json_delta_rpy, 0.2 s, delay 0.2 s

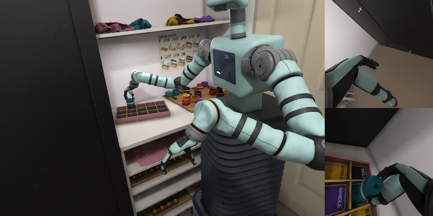R 508 -565 99, 0 0 -100, 66 -75 0, 51, tips 13 7 105, 18 70 106, 3 70 105. L 417 310 163, 0 0 -100, -100 0 0, 81, tips 13 10 103, 18 -89 104, 3 -90 105. Base. Camera 554 799 590, -18 -90 -40, -97 24 -9

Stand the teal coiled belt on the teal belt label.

{"right": {"position": {"x": -1.0, "y": 0.4, "z": -17.5}, "rotation": {"roll": 0.3, "pitch": -0.8, "yaw": 0.0}, "grip": 0.45}}
